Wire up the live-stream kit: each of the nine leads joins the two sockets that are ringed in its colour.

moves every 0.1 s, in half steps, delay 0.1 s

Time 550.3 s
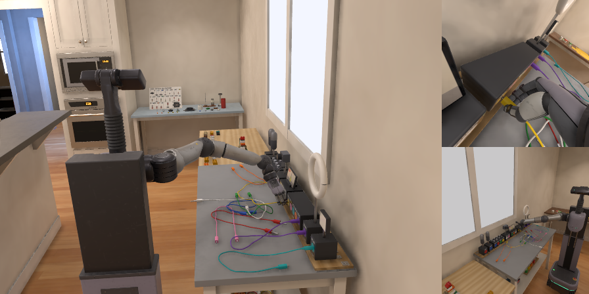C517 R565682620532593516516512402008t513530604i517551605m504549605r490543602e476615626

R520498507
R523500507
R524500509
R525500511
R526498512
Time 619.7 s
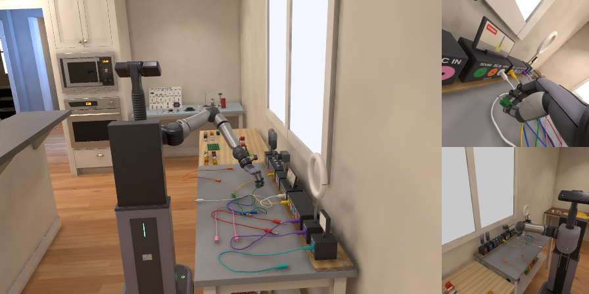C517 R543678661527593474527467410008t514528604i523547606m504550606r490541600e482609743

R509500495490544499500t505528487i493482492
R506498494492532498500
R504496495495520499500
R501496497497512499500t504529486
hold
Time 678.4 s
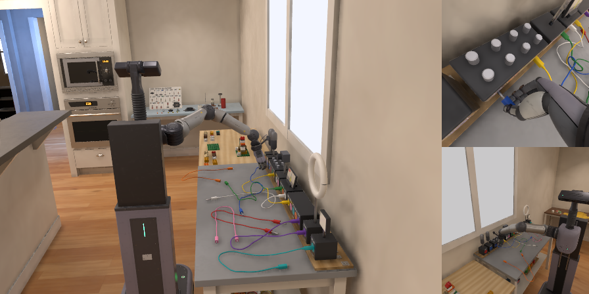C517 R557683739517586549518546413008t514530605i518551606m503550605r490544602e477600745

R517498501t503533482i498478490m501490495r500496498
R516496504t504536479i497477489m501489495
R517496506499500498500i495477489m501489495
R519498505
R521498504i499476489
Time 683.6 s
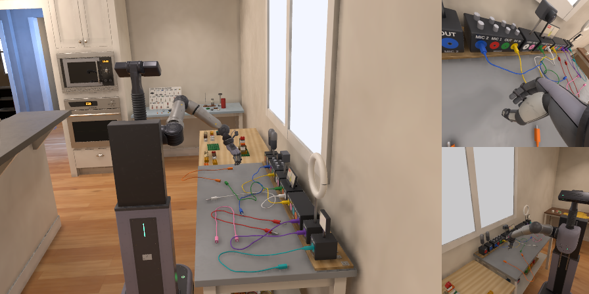C517 R517674739507596526550520416021t512522605i517556605m503556606r489556602e439586754

B458500499
B447501499
B441501499
R497498499500498500500 B439500499
B441500499
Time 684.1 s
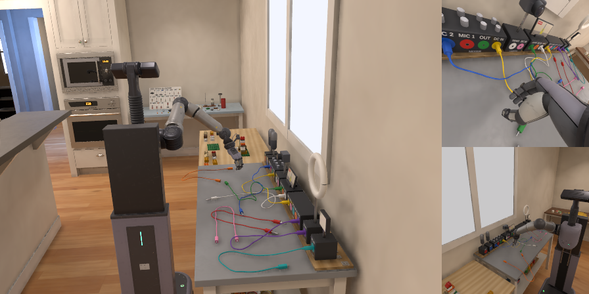C517 R519673713507596527550520416021t512522605i517556605m503556606r489556602e441586726

B446500499
B455500499
B467500500
B481500500
hold
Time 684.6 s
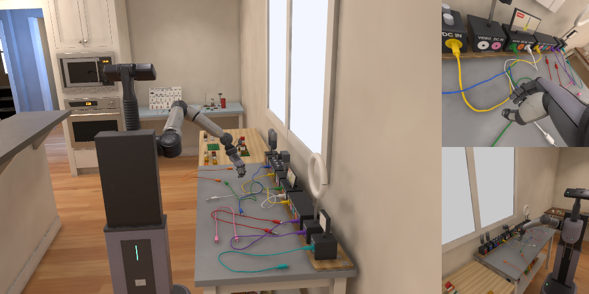C517 R520673688506596527550520416021t512522605i517556605m503556606r489556602e442585704

hold
hold
hold
hold
hold
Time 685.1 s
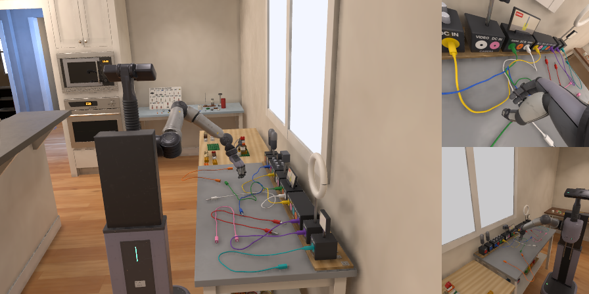C517 R520674688506596526550520416021t512522605i517556605m503556606r489556602e442585704

hold
hold
R493500504499488498500
R487500510496474498500
R478502518495454496500
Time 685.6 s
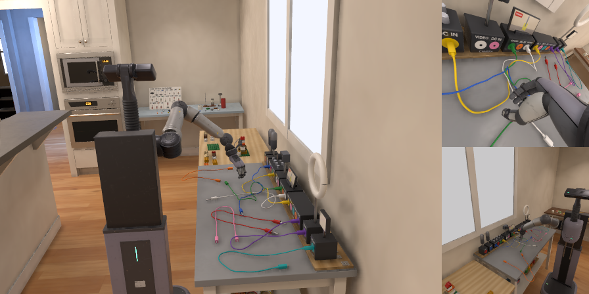C517 R520674689506596526553519417021t512522605i517556605m503556606r489556602e442584704

R471504522494440494500
R467506527493432492500
R465506528493428492500
R465506528494426490500
R465506528497426490500
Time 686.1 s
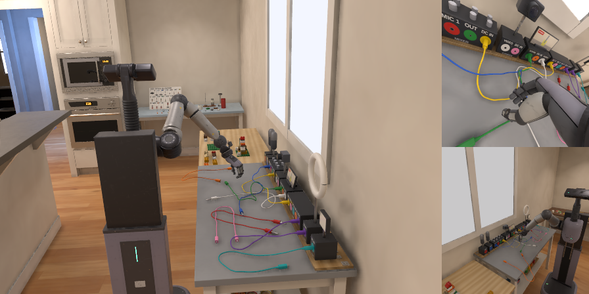C517 R514675693499597523584513447021t512522605i517556605m503556606r489556602e446571695

R465506531498426489500
R466506532498426489500
R464506533500426488500
R465506531501428490500
R467504527502434492500
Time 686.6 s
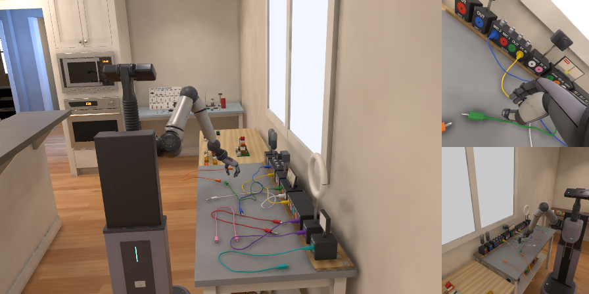C517 R507677700495598519600505498021t512522605i517556605m503556606r489556602e461564681

R471506522502444492500
R478506518503456493500
R484508512502468496500
R491510508501482497500
R495510503
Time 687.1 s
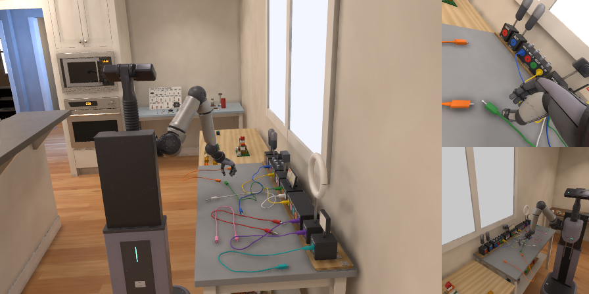C517 R502679704493598518594500533021t512522605i517556605m503556606r489556602e470564675

R498508501
R497506499
hold
hold
hold
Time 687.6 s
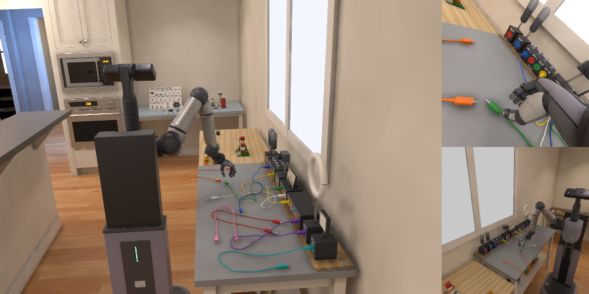C517 R502680704494598518594500535021t512522605i517556605m503556606r489556602e470565676

R495522510500502500500
R492544521500504500500
R493558523
R494558517500504500500
R495546508
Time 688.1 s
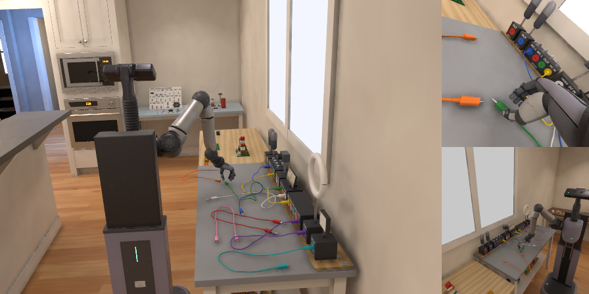C517 R501688707494598518594500533021t512522605i517556605m503556606r489556602e473573683

R497532502
hold
R497506499
hold
hold
R499502498t500505500i500497500m500495500r500497501
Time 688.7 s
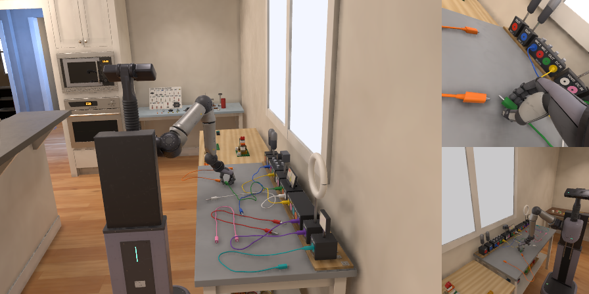C517 R500693708494598518595500532022t512522605i517556605m503556605r489556602e475577685

Ri500496500r500496501
Rt500505500m500495500r500495500
R497500499t500505500i500496500m500495500r500494500
Rt500505500i500496500m500495500r500494500
R497496499t500500499i500497500m501500500r500495500
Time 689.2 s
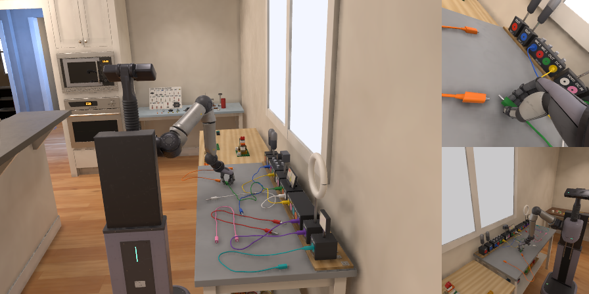C517 R501692707494598518595500532011t513527605i517551605m503551606r489549602e475577685

R497482499t501511496i500496498m500498498
R497466499t502522491i500491496m500495497
R498442501t503529487i500486494m500492496
R497430499t502523490i500487495m501493497r501497498
R499442498t502518493i499490497m501494498r501498499
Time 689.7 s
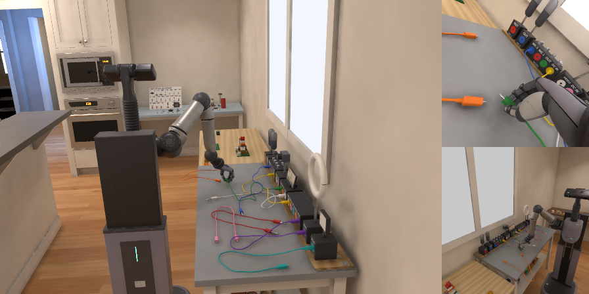C517 R501687708494598518595500532008t513530604i518551605m503551605r489547603e472573683

Rr501497499
Rt501519493
Ri500489496
R498498501
hold
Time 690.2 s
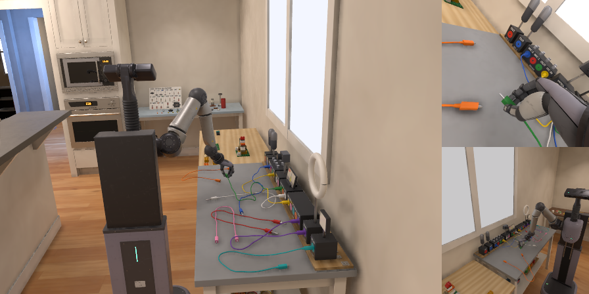C517 R501681707494598518595500532009t514530604i518552605m504551605r490546602e468567680

B502500500
B511500500
B526500500
B542500500
B552500500
